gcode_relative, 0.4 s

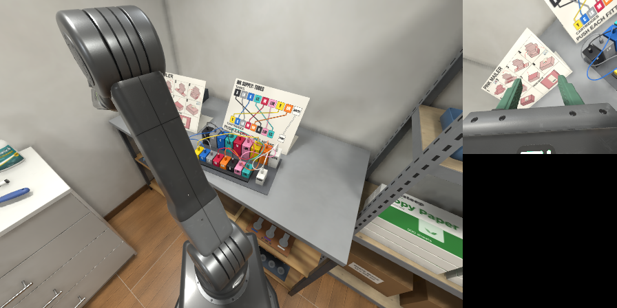R 658 204 347, 73 -43 -54, -68 -43 -59, 60. Base. Head -7 44. Camera -87 -8 672, 71 -9 -70, -12 -99 0

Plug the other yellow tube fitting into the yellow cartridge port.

M2
